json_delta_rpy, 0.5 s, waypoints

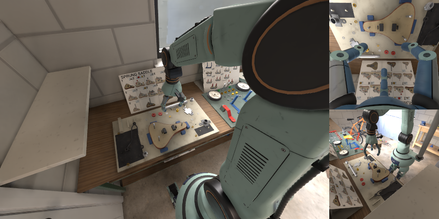R 404 4 269, 0 0 -100, 49 87 0, 86, tips 0 -50 147, 45 26 147, -45 26 147. Base. Head -22 51. Camera 43 182 709, 59 -23 -77, -37 -93 0

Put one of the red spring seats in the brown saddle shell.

{"arm": {"position": {"x": 56.8, "y": 8.0, "z": -71.1}, "grip": 0.33, "thumb": {"thumb_x": 0.0, "thumb_y": 19.6, "thumb_z": -13.9}, "index": {"index_x": -16.6, "index_y": -9.6, "index_z": -12.6}, "middle": {"middle_x": 16.6, "middle_y": -9.6, "middle_z": -12.6}}, "head": {"pan": 0.1, "tilt": 0.0}}
